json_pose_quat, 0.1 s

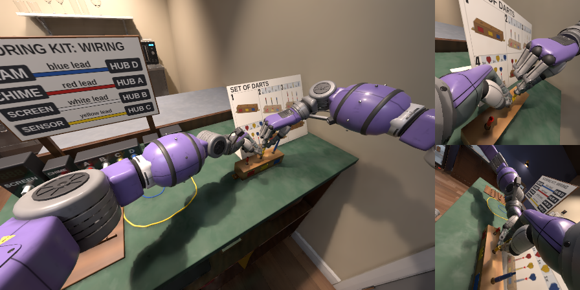R 471 -362 112, 11 24 -97, 23 94 26, 0, tips 15 37 124, 16 55 126, 7 44 68, -10 41 60. L 482 -348 76, -41 -70 -59, -86 50 0, 0, tips 13 -41 123, 18 -49 125, 6 -44 68, -10 -41 60. Base. Head -24 38. Camera 171 -35 430, 72 -32 -62, -41 -91 0
{"right": {"position": [0.471, -0.362, 0.112], "rotation": [0.039, 0.121, 0.984, 0.126], "gripper": 0.000, "thumb": [0.015, 0.037, 0.124], "index": [0.016, 0.055, 0.126], "middle": [0.007, 0.044, 0.068], "ring": [-0.010, 0.041, 0.060]}, "left": {"position": [0.482, -0.348, 0.076], "rotation": [0.393, 0.444, -0.772, 0.227], "gripper": 0.000, "thumb": [0.013, -0.041, 0.123], "index": [0.018, -0.049, 0.125], "middle": [0.006, -0.044, 0.068], "ring": [-0.010, -0.041, 0.060]}, "base": [0.000, 0.000, 0.000], "head": [-0.424, 0.665]}

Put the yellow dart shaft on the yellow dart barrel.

{"right": {"position": [0.470, -0.364, 0.110], "thumb": [0.016, 0.043, 0.123], "index": [0.017, 0.049, 0.125], "middle": [0.007, 0.044, 0.067]}, "left": {"position": [0.479, -0.351, 0.076], "rotation": [0.394, 0.443, -0.773, 0.227], "thumb": [0.016, -0.044, 0.123], "index": [0.018, -0.046, 0.124], "middle": [0.006, -0.044, 0.067]}, "head": [-0.422, 0.664]}
